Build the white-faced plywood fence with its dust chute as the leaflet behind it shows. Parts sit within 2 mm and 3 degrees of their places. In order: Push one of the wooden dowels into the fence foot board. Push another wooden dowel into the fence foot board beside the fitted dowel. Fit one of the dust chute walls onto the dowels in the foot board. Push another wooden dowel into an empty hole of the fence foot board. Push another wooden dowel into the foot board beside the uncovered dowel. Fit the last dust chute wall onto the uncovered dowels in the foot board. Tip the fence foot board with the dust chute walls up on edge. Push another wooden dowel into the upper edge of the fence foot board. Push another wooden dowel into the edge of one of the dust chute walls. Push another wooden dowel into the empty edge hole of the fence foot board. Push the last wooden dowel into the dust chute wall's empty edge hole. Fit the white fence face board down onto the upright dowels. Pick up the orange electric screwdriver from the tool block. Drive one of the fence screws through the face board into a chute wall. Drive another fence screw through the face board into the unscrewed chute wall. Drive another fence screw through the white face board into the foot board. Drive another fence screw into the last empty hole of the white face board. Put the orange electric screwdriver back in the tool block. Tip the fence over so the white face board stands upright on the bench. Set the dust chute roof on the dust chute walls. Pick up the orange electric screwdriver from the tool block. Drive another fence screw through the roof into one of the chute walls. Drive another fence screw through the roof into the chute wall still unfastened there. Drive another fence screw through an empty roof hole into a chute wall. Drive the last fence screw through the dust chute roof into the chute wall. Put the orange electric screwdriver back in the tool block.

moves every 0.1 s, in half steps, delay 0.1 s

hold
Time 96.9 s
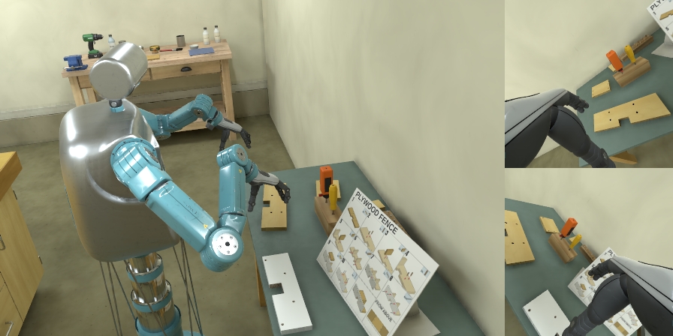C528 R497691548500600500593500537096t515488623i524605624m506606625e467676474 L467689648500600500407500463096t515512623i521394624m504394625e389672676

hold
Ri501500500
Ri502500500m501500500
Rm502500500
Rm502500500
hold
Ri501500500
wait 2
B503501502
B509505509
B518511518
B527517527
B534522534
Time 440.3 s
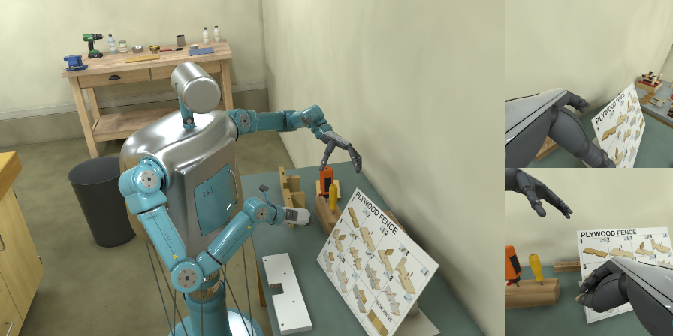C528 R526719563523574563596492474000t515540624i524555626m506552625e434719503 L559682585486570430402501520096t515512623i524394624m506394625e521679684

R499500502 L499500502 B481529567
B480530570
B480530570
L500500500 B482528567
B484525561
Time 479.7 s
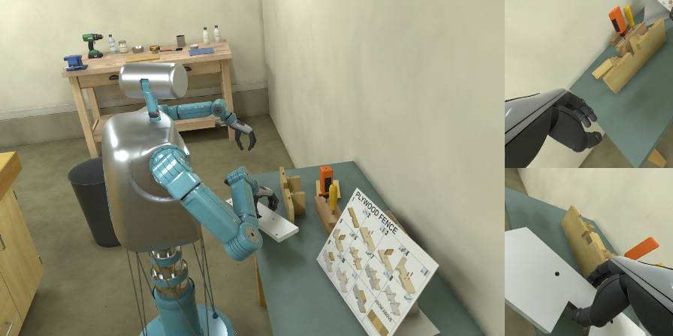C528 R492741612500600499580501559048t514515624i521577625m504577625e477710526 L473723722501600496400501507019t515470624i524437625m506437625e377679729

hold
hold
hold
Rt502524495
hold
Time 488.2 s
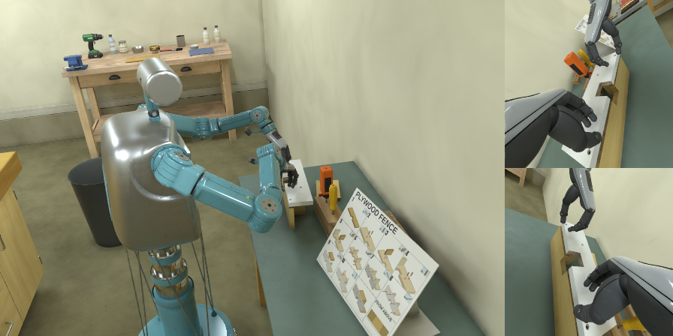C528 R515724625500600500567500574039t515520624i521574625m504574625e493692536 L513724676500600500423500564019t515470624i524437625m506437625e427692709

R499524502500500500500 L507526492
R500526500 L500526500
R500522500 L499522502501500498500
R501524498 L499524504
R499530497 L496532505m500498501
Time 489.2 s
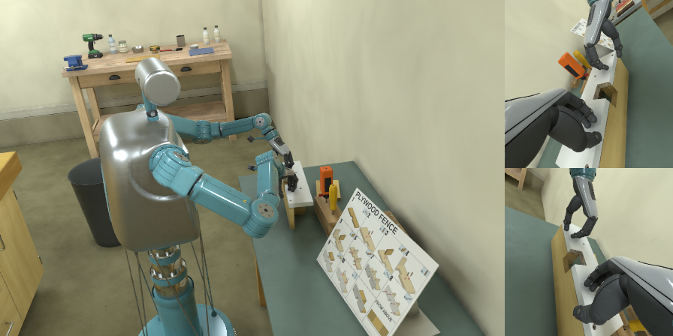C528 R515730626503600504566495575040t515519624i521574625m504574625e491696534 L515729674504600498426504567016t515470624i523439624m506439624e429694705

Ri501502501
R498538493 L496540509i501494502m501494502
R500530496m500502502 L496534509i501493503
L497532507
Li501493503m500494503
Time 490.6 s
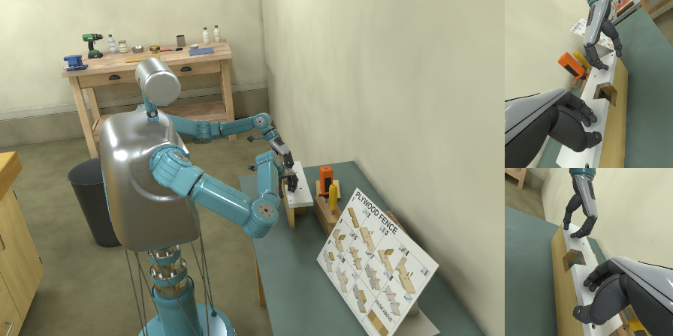C528 R515729625503600504567496574040t515519624i522574626m504574625e491696534 L515729674503600499426503567018t515470624i523438625m507436625e429694706

R496550494 L494550509
R496550494i500503501m500502502 L494552509m500497502
R497544497 L497546507i502489502
R499532497 L497534507
R499528497 L498530506m500498502
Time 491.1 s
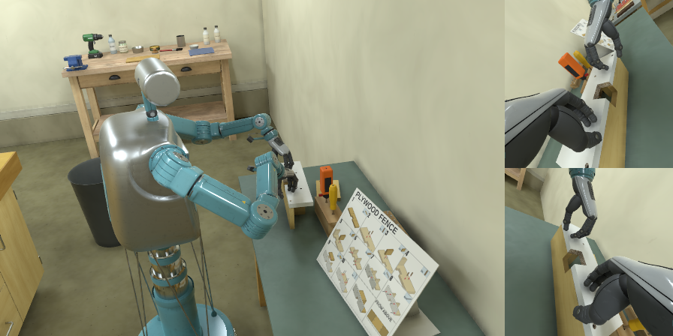C528 R515730625504600504567494574041t515519624i521574625m504575625e490696533 L515729674504600498426504567019t515470624i524438625m507436625e429694706

R501528498 L498530506i502489502
R499528497
L498530506
Lm500499502
Lm500500502
Li501491503
hold
Li501492502
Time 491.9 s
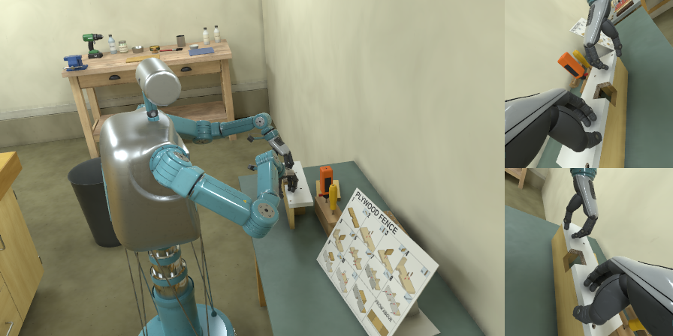C528 R515729625503600503567496575041t515519624i521574626m504575625e491696534 L515729674503600499426503567020t515470624i524435626m507436626e429694706

R499526497 L498528506i501492501
R500510500e507492505 L500512504i501493501m499500500
R503490503 L500492504
R503464510m500500501 L499472514i500496501m500501500
R503446520i500499500m500499500 L496460526i499502499m500501499
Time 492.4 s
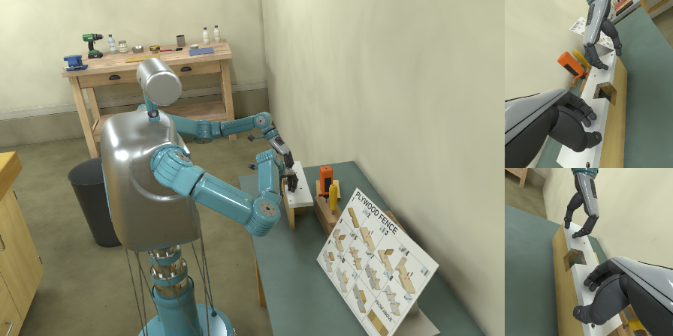C528 R515729625501600501567499575042t515519624i521576626m504576626e492694535 L515728674501600500426501567023t515470624i525430627m506435626e429694706

R498464553i500498499m500499499 L489482543i499506498
R500496586 L490514552i499507498
R501516606 L494522538
R501518606m500500499 Li500502500
R498518592
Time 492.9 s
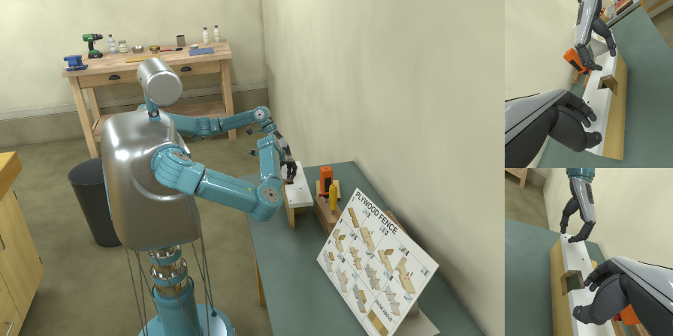C528 R515723642500600500567501575041t515519624i521574625m504575626e495692552 L513726684500600500426500567019t515470624i524436625m506436625e427691709

R499518573 L499502497
R501524541 L500514500
R501528513 L500526500
R500528500e498508495 L500528500
R499526497e498506493 L497526501
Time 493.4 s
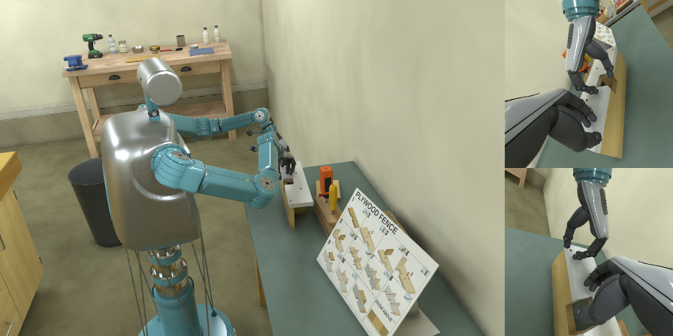C528 R515728657500600500567500575041t515519624i521574625m504575625e491692567 L513728684500600500425500567019t515470624i524436626m506436625e427692709

R497526497 L497528503m501500500
R498534495m500500501 L496536505
R498534495
Ri500501501 L495536507m500498501
Li500497501
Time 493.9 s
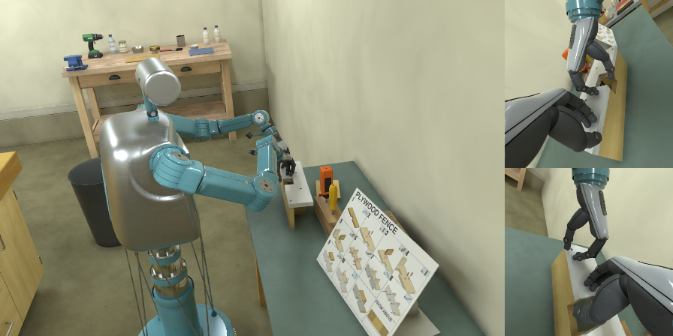C528 R515730657502600503567496575040t515519624i521574625m504574624e491693566 L513729684503600499425503567017t515470624i523438625m507438624e426693709

hold
Ri500501502 Li501496502m500497502
Rm501500502
Lm500496502
Li501495502
Rm500501501
R500538496i501502500 L495538507
R498546495 L493546506i501495502m500496502
R498548495i501503500m500502501 L493548506i501494502
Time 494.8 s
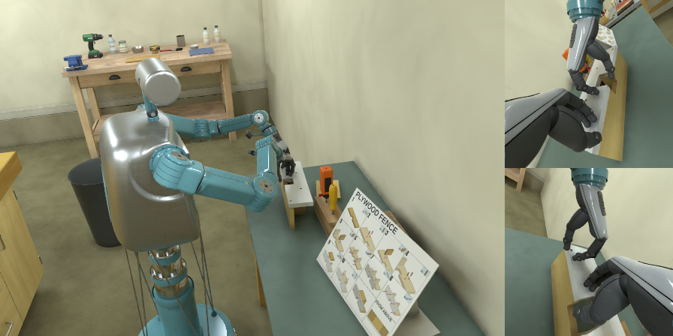C528 R515730657503600504567495574040t515519624i521573626m504573625e491693565 L513729684503600498425504567018t515470624i524438625m506437625e426693709

L493548508
R498542495 L495542507m501496502
R500532496i501503501 L496534505i501493502
R500526496m500502502 L496528505
Ri501503501
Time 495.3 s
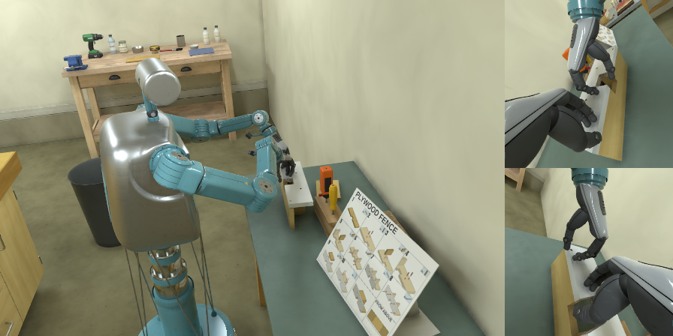C528 R515730657503600504567495574040t515519624i521574625m504574625e491693565 L513730684503600498425503567019t515470624i524437625m507436625e426694709

hold
Ri501503501 Li501494502
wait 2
R503510499 L500512500
R504490500 L503492499
R503464497 L503466493i501495501m500499501
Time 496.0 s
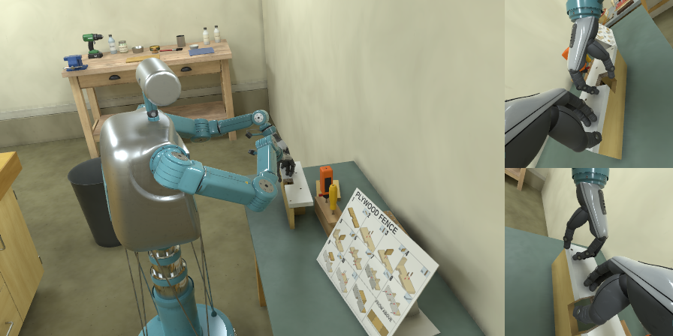C528 R515729657502600502567497575041t515519624i521575626m504575626e491693566 L513729684502600499425502567020t515470624i524436626m507435626e426693709

R501442486i500499500 L503444482i500499500m499501500
R505454450i499498499m500499499 L505460450i499504499m499502499e520482493
R509480418 L513490417i499505498m500503498
R508502398 L519508398m500502499
R505512394e502508396 L518510393
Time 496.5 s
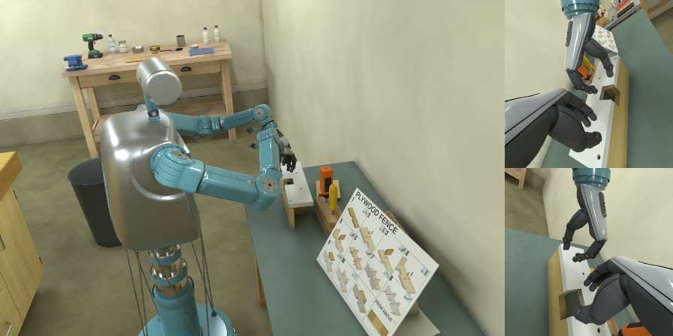C528 R516720648500600500567500574041t515519624i521575625m504575626e495690558 L514721675500600500425500567020t515470624i524435626m506436626e431690707

R498520396 L515514396
R495524399 L514518398
R492524411 L511518412
R493522431 L510518431
R496524462 L506522462
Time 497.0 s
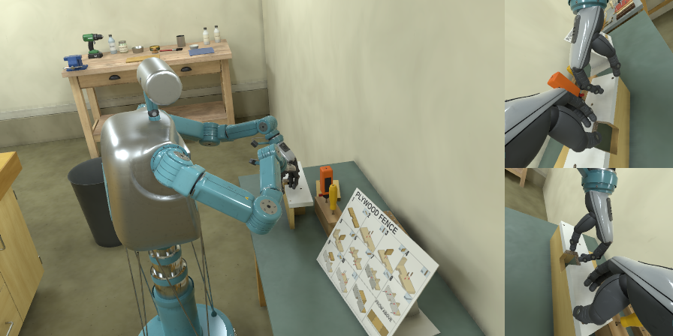C528 R516725621500600500567499575041t515519624i521575625m504575626e492692531 L518725648500600500426500567019t515470624i524436625m506437625e439693694

R499528487 L503528488
R501530498 L499528502
R500526500 L497526503
R497526497 L496528505
R497534497 L496534505
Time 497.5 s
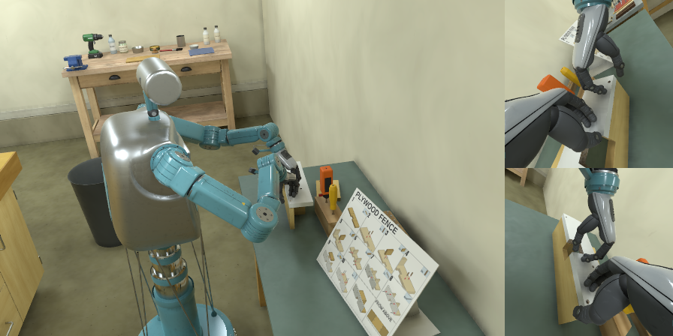C528 R515729616501600501567498575040t515519624i521574625m504574625e489694526 L519729643501600500425501567018t515470624i524437625m506437625e439695691

R497538497 L495540507m500498501
R495542496 L493544508
R496542494i501501501 L493544508t500498500i500497501m500499501
Ri501501502m500503502 L494544509
R497534497 L494536509
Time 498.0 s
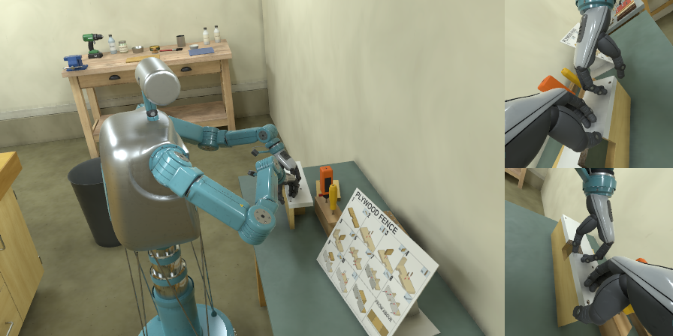C528 R515730616504600504567495574039t515519624i521574624m504573624e488695525 L519730642504600498426504567017t515470624i523438624m506439624e438696691

R497528497 L495530507i500498502
R499528497i501501502 L497528507
Rm499503501
Ri501502501 Lt500498500i501499501
hold
